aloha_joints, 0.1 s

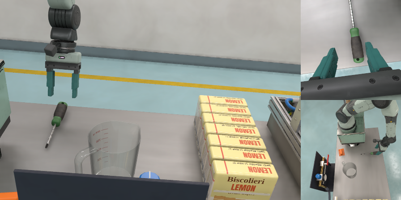R joints -56 46 2 121 -23 32 -11, 211 231 91, 0 -34 -94, -100 -1 0, 60. Camera 436 -621 617, 4 85 -53, 100 1 9
[-0.982, 0.799, 0.037, 2.117, -0.406, 0.557, -0.183, 0.64]

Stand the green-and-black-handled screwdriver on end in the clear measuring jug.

[-1.016, 0.854, 0.036, 2.085, -0.398, 0.544, -0.147, 0.64]
